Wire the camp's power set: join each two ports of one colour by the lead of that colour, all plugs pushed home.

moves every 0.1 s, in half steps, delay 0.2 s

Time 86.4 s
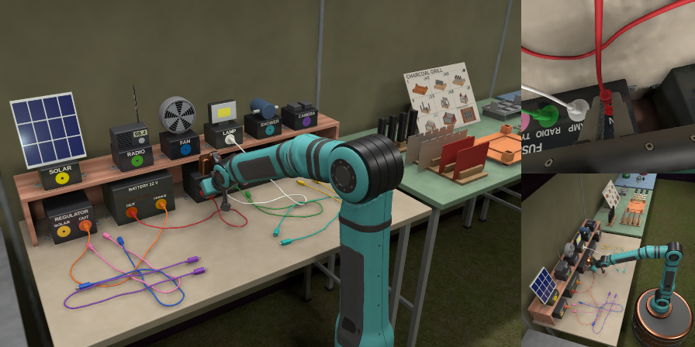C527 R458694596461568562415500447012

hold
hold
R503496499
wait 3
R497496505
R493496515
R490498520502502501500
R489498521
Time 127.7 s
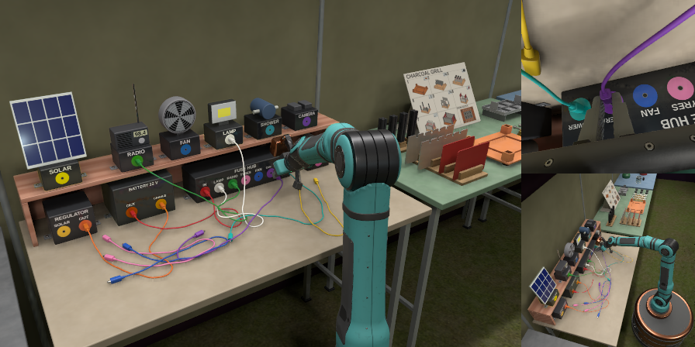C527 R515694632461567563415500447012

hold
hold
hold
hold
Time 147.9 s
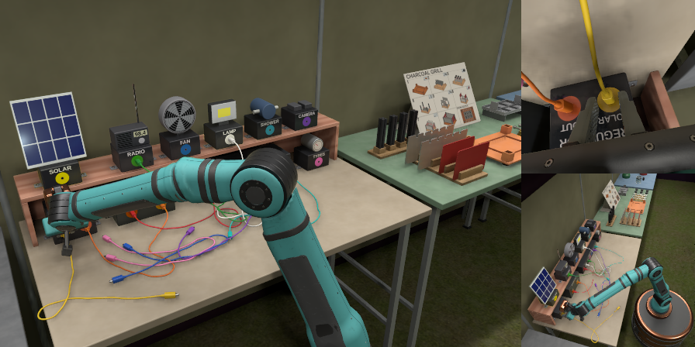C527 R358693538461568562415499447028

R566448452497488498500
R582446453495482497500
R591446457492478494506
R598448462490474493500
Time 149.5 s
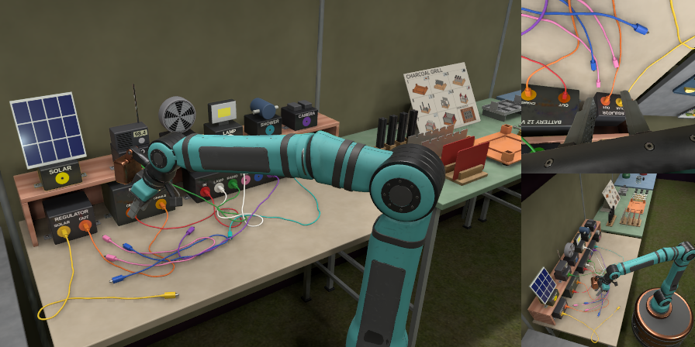C527 R425660514450585518465500406034

R629448470495462483500
R625448471496464483500
R607456474497468486500
R580466481498476488500
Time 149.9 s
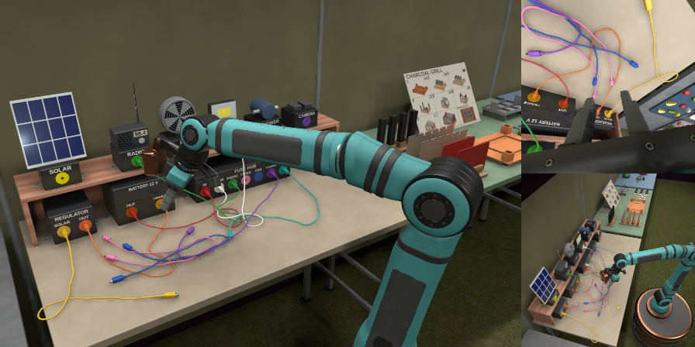C527 R449651509456590504489499401034

R551478488499484492500
R526490495
hold
hold
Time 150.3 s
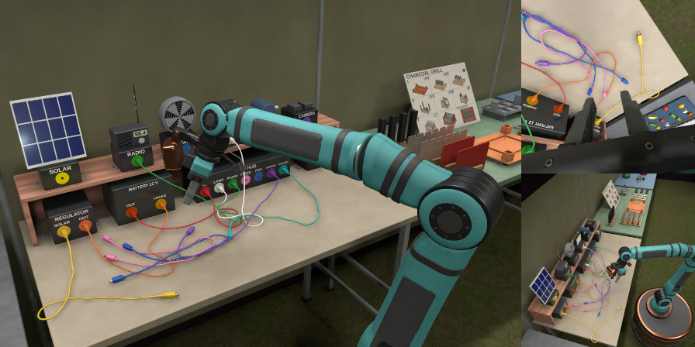C527 R458647507459591500499499400034

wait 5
R500500498
hold
hold
hold
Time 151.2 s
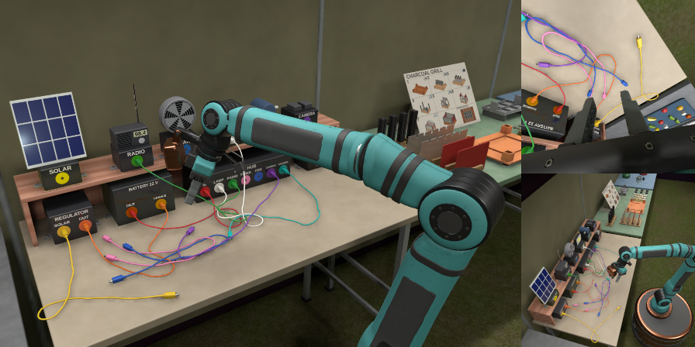C527 R458648507459591500499499400034

R492506498500496502500
R478516496500492506500
R452536492500482514500
R430552490500474520500
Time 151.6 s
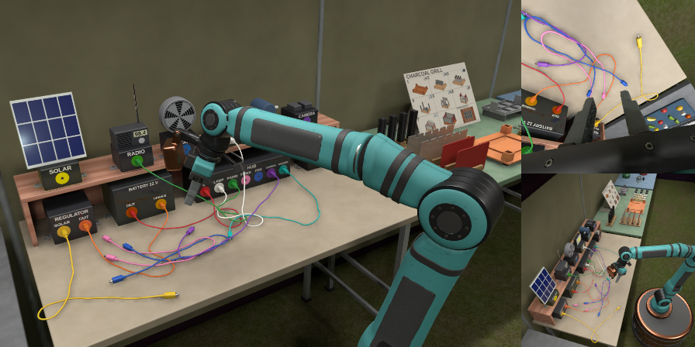C527 R457649507458591499500499400034

R412566487499468526500
R405574487496466528500
R399576486494464530500
R399578484493462529500
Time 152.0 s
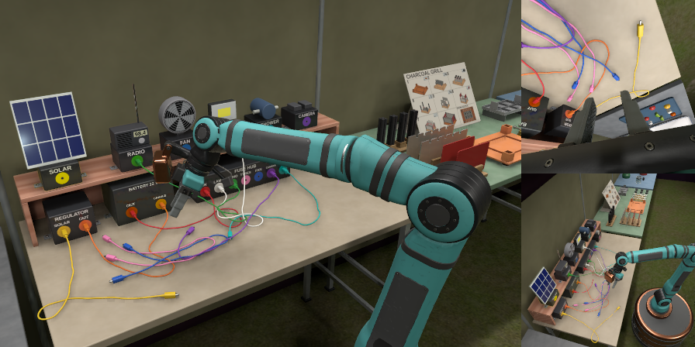C527 R441661505447584489520499402034

R399580485491462529500
R401582484490464528500
R408584484491468525500
R421584482492474520500
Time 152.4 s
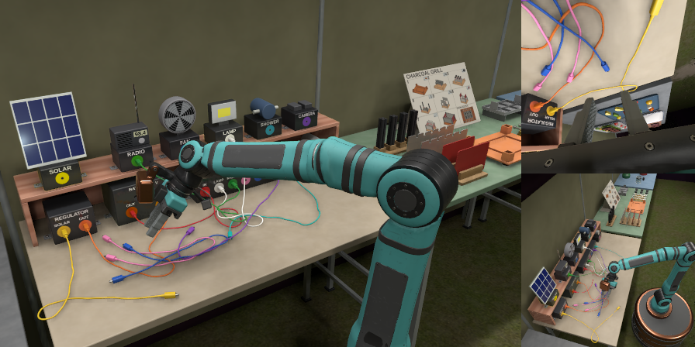C527 R426673503439575474538500408034

R443572484494482513500
R465552489
R486528492
hold
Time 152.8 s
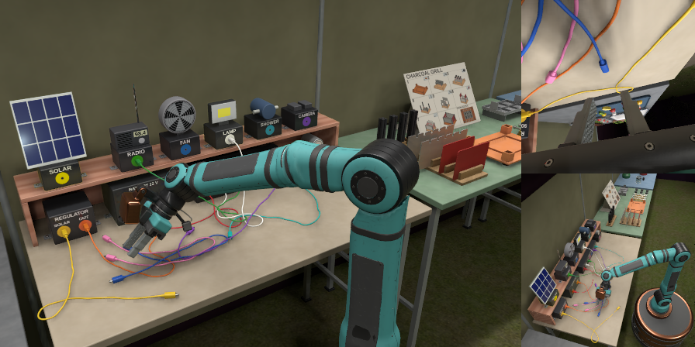C527 R414687500437568464550500413034

R501502498
hold
hold
hold
hold
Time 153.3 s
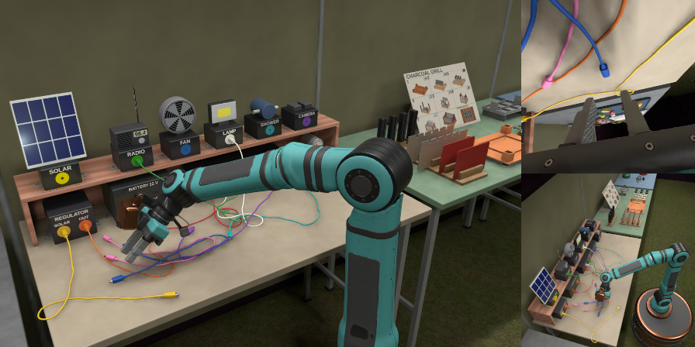C527 R414688500436568464550500413034

hold
R503496499
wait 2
R498504496
R492514491
R479532484501500503500
R471544479
R469552478
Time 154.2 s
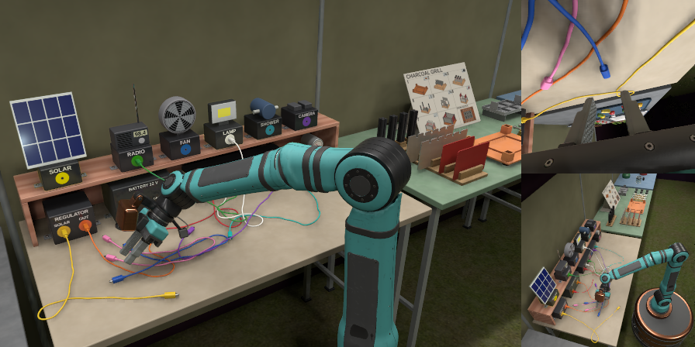C527 R412690499436568464550500413034

R475552483
R485544489
R496534495
R501518498
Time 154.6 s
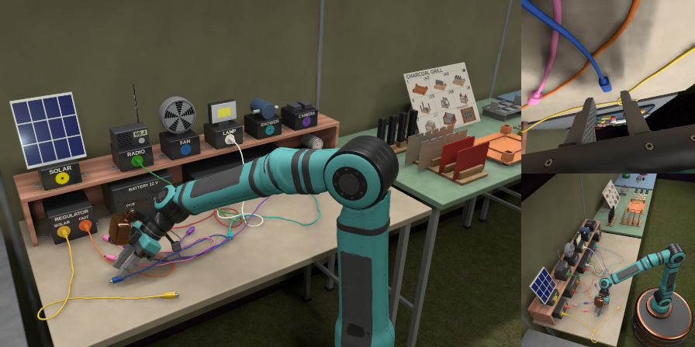C527 R407699496436568464550501413034

hold
hold
R501498498500500500466
hold
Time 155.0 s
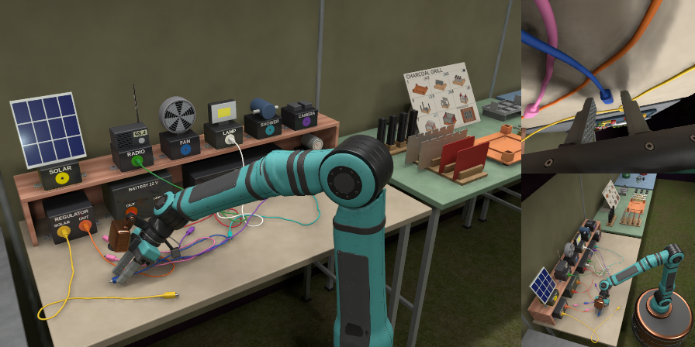C527 R407702496436567464550501413034

hold
hold
hold
hold
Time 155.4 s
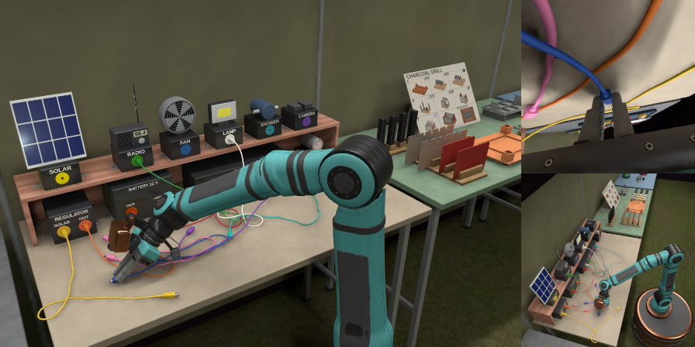C527 R407702496436567464550501413012

R503482499
R504466500
R513440505499502502500
R524420511499506502500
R538408522500510500500
R551408531500514500500
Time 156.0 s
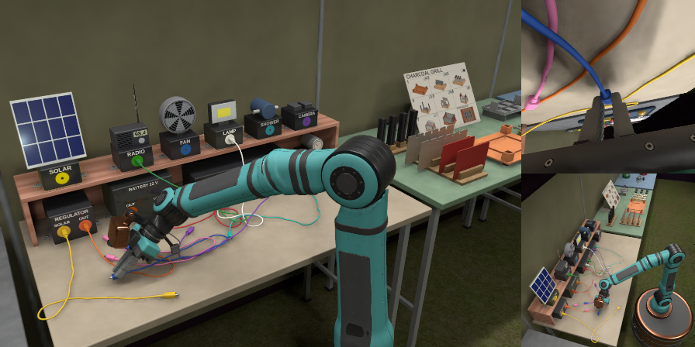C527 R408694497435567464549500413012

R562410540500518500500
R573412546500520500500
R581414549502522501500
R586416553502524501500
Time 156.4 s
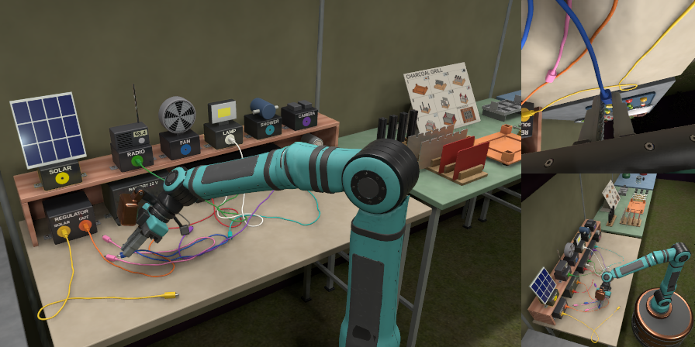C527 R416681502432567469542500409012

R590418555500526500500
R593418559501526498500
R594418561501528498500
R595418563502530499500
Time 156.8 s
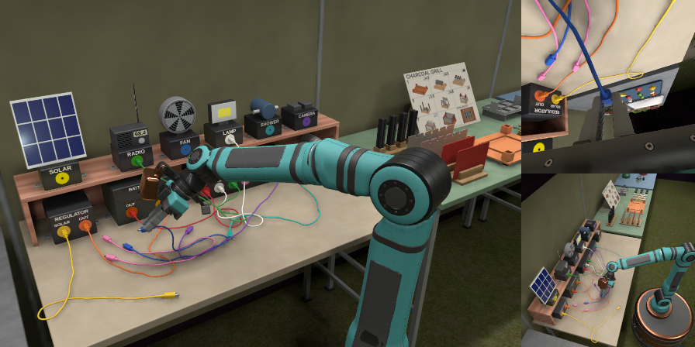C527 R431667511429567479528500404012

R593420567502532500500
R593422570500532500500
R592424576500534500500
R589426581500536500500
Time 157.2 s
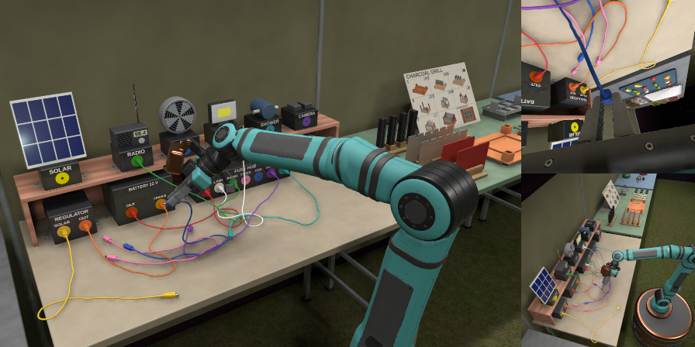C527 R446654522426567492512500401012

R586430586502540498500
R581434591502544498500
R568446596502548498500
R557456595502548500500
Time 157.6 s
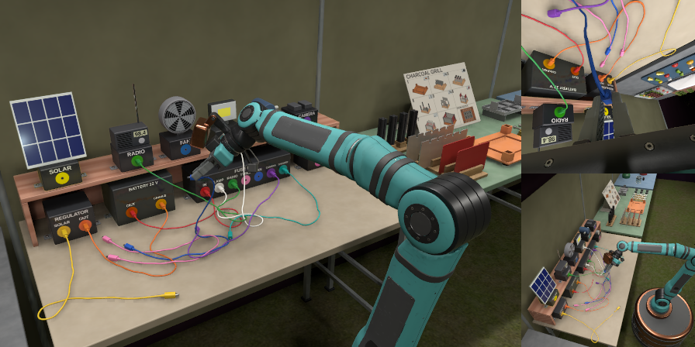C527 R463640538427567510487500401012

R538474596502548500500
R520488596500548500500
R499510594500550500500
R479528592502550499500
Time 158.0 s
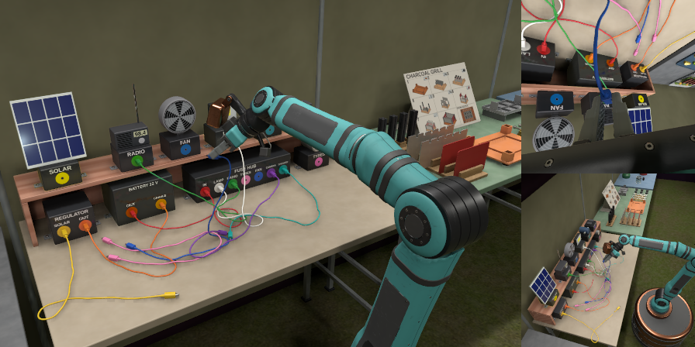C527 R470635552431567527464500407012

R458546587503548501500
R441556588503548501500
R431562586503544500500
R430562584503542500500
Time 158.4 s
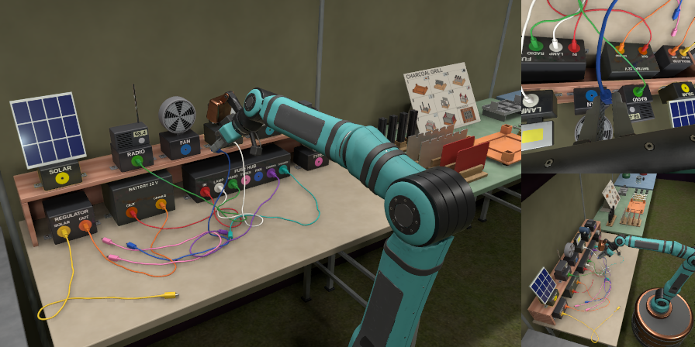C527 R467640568442568545439500421012

R430554580501536501500
R435546579501532501500
R440536578500524500500
R447524573500518500500
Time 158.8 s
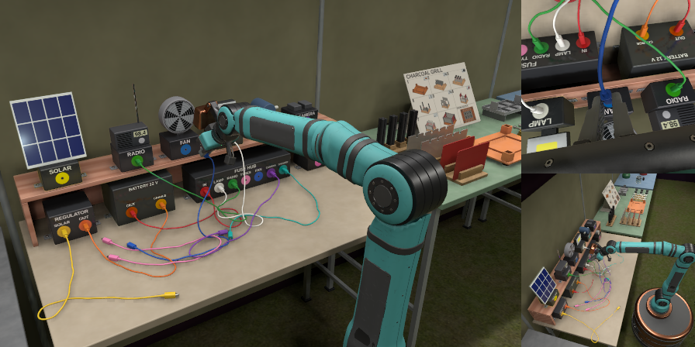C527 R455650583454567558422500438012

R457514560
R469504547
R483498527
hold
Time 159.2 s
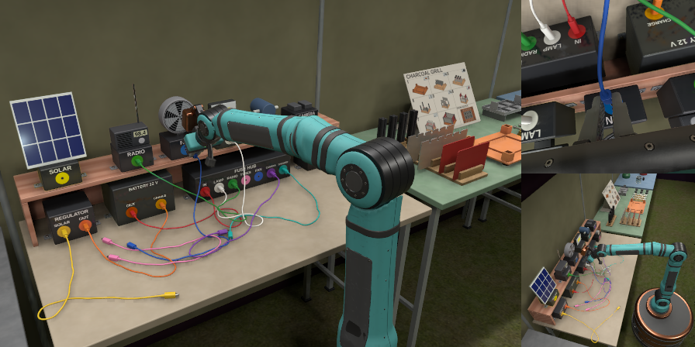C527 R446655596460568562416500446012

hold
hold
hold
R497500508
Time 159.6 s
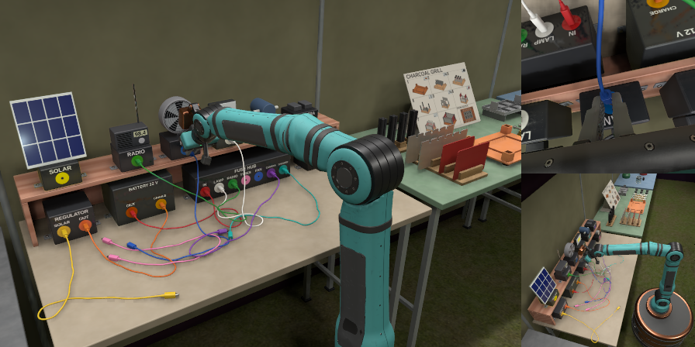C527 R445655597460568562416500446012

R493500515500502500500
R489500521
R487498520
R487498520502500501500
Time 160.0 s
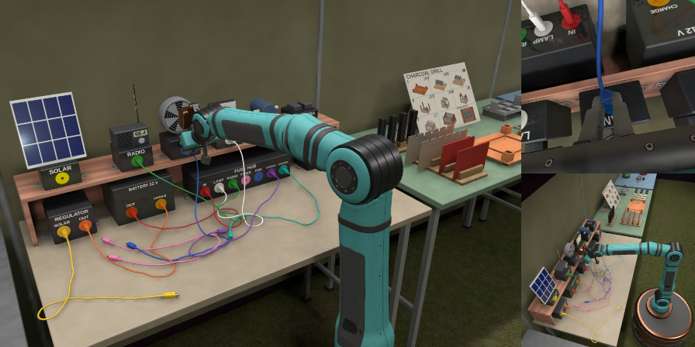C527 R444655599461568562416500446012

R489500521503500502500
R487500525505500503500
R485502528507500504500
R486502526507500504500
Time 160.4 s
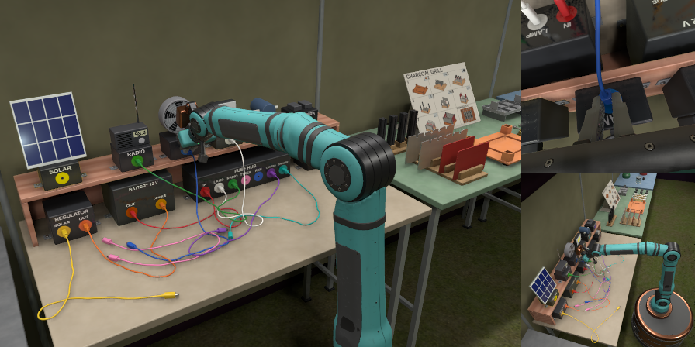C527 R442655602460567563416500446012

hold
hold
hold
R493502515505500503500
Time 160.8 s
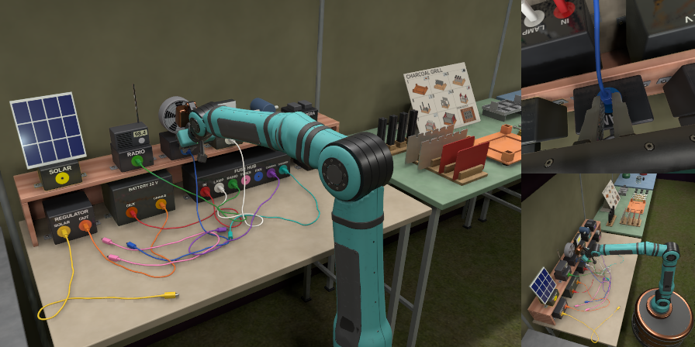C527 R441655603461567562415500447012

R498500506503500502500
R502498501502500501500
R504498498
R504498498
R504498498
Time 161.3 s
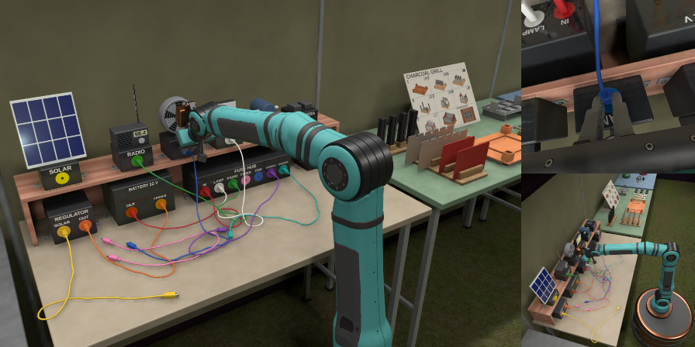C527 R441655603460568562416500446012

R504498498501500498500
hold
hold
hold
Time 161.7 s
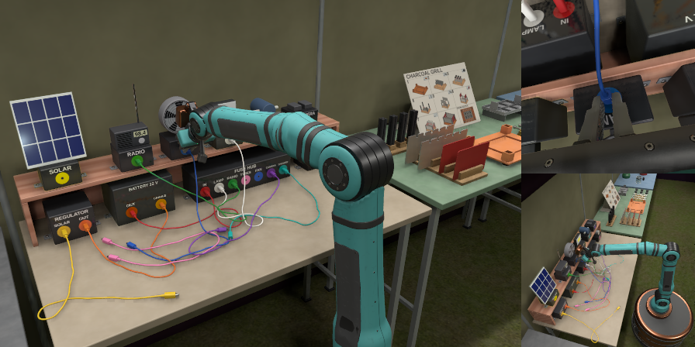C527 R441655603460567563416500446012

hold
R504498498498500499516
hold
hold
hold
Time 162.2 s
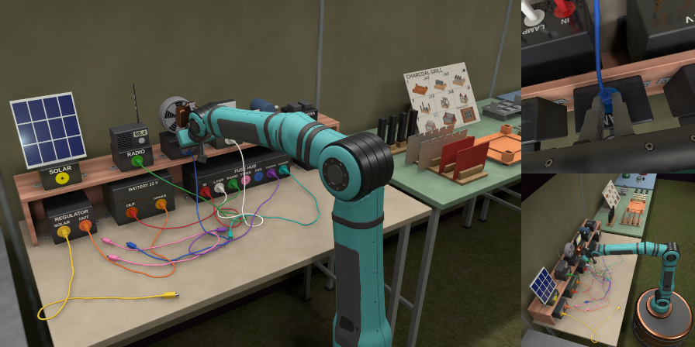C527 R441656602461567563416501446028

R507492493
R512484484
R522472465500502500500
R535462444500504500500
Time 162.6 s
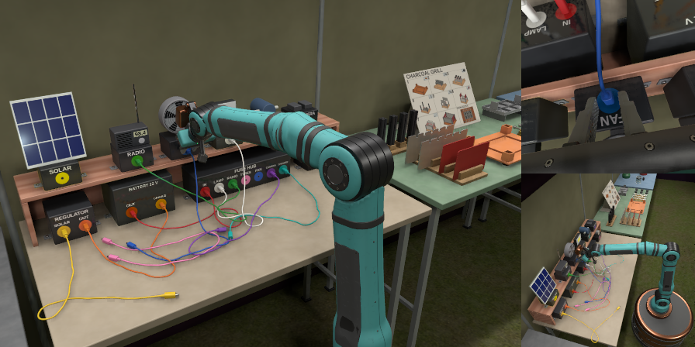C527 R442655602461568562416501446028

R544458426498508499500
R551460414496510500500
R553464408494514499506
R558466404493516496500
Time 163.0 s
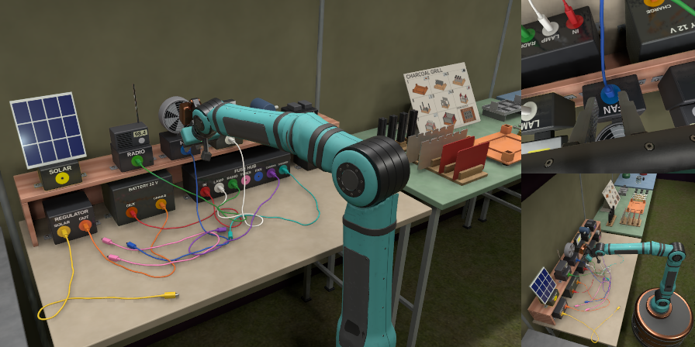C527 R449648589464568563413500450028

R561468399491518495500
R562468395491520495500
R563470391489520495500
R564470389489522495500
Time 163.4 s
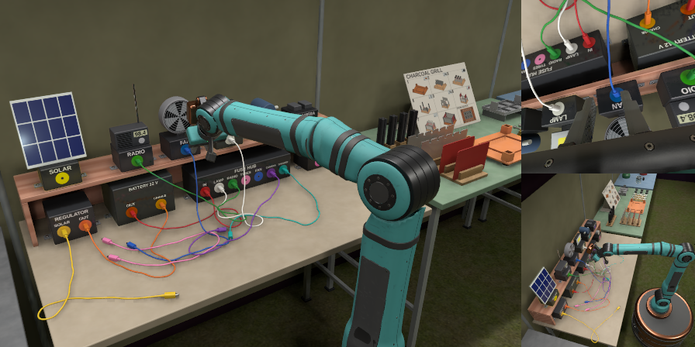C527 R458644574471572564409500458034

R567470387489522495500
R568472385489524496500
R568472382489524496500
R569472379487524496500
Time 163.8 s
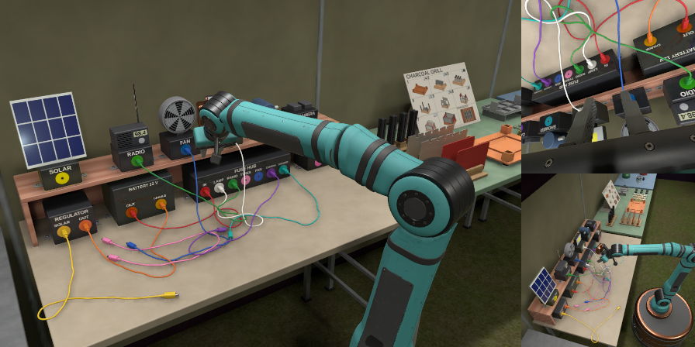C527 R469639555481576562405500470034

R568474379486524496500
R566474384486524497500
R556478401488520498500
R543482424492516499500
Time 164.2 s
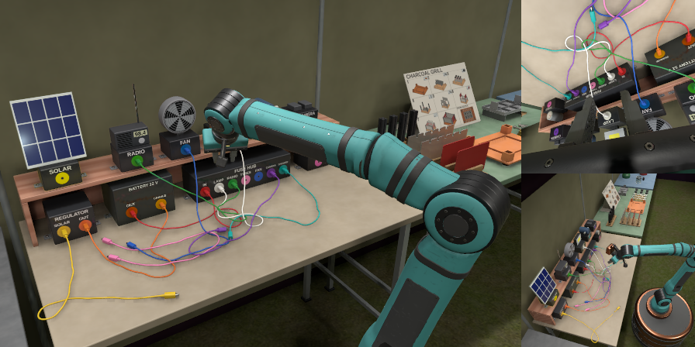C527 R482634533492581558401500486034

R526488453494510499500
R513494475
hold
hold
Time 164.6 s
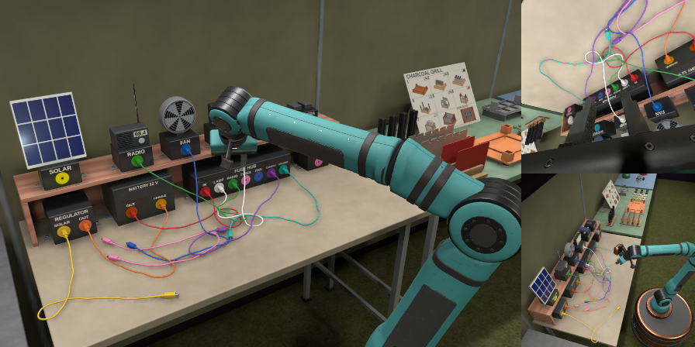C527 R486632526495582556400500491034

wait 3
R498498498
hold
R498498496
hold
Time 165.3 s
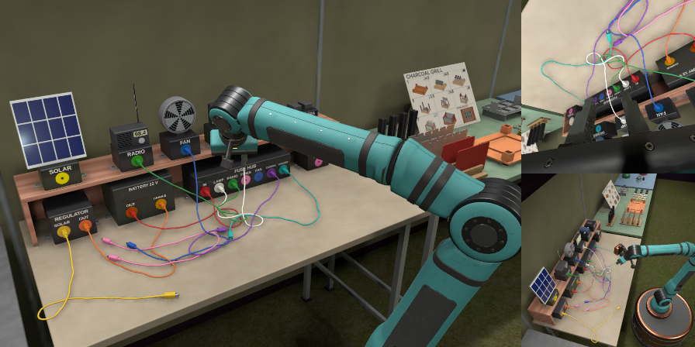C527 R486632525496583556400501491034

hold
hold
R496506502500504500500
R491518507502512500500
R482538519502524500500
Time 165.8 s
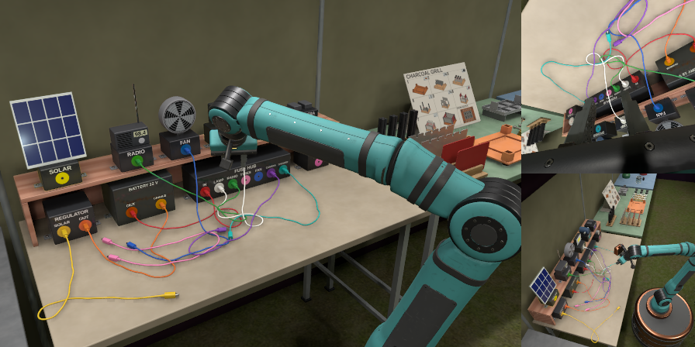C527 R486633525496583556400500493034

R474554526502536500500
R467568533502544500500
R465574537502548500500
R466576538502548500500
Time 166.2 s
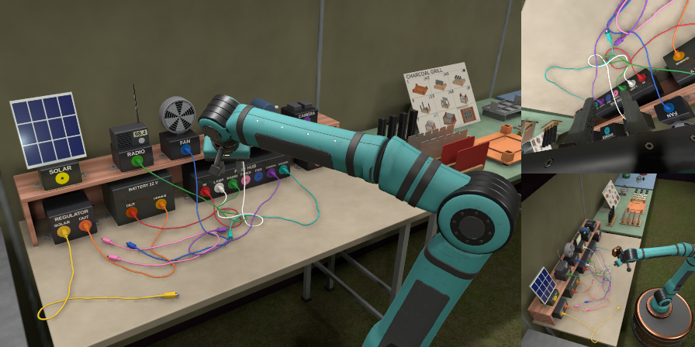C527 R482641529506582557400500510034

R464576537504548499500
R464576536504550499500
R464576537504550499500
R463576537502550499500
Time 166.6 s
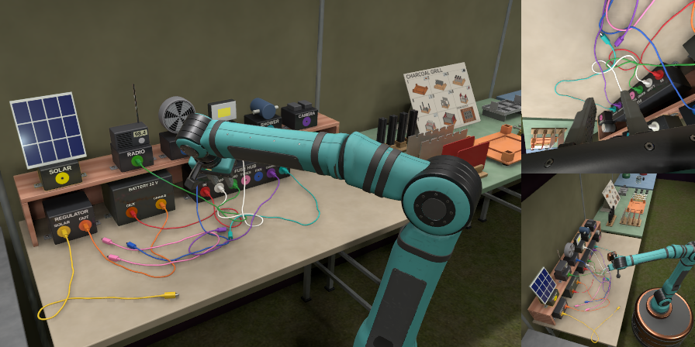C527 R475656537524581553409500541034

R465576538502550499500
R466578537502550499500
R468584537503548498500
R473592537502546499500
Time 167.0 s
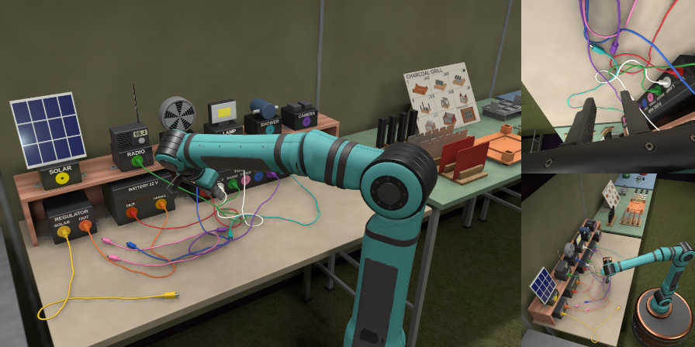C527 R468669543539580545425500566034

R481596538501542499500
R494582530501530499500
R502560520501518498500
R506532509
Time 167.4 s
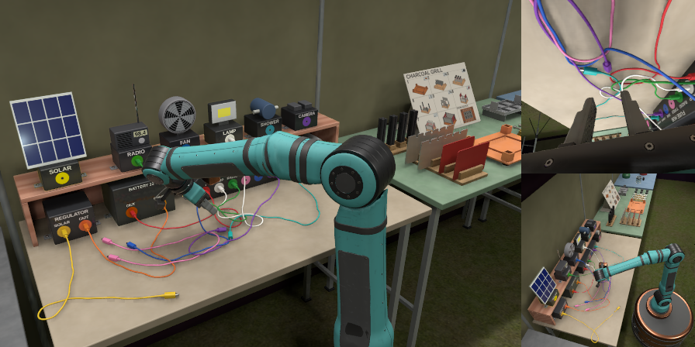C527 R465684549548580536440500580034

hold
hold
hold
hold
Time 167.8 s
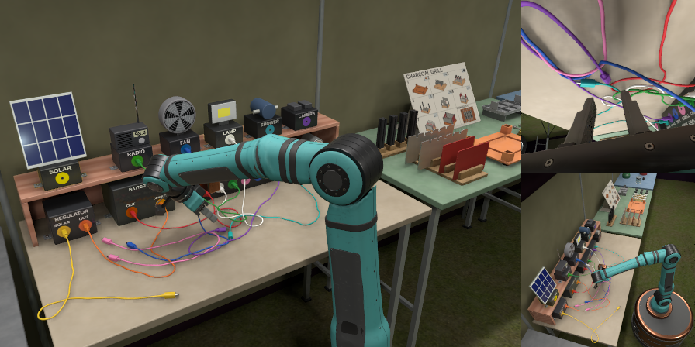C527 R465688550550579535443500582034

hold
hold
R503498499
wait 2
R510502502499500502491
R517512507498498503500
R529526515495496507500
R535540520494494508500
R535548520494494508500
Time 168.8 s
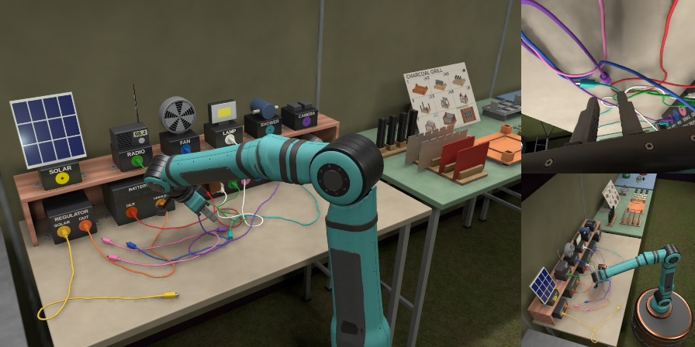C527 R468690552548581534442500582025

R530550517495496506500
R518542509496498505500
R510532503
R504518501
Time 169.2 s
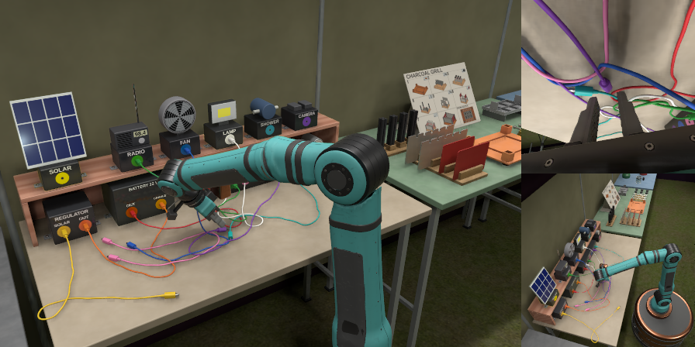C527 R472699555544583533440500580025

hold
hold
R501498498500500500475
hold
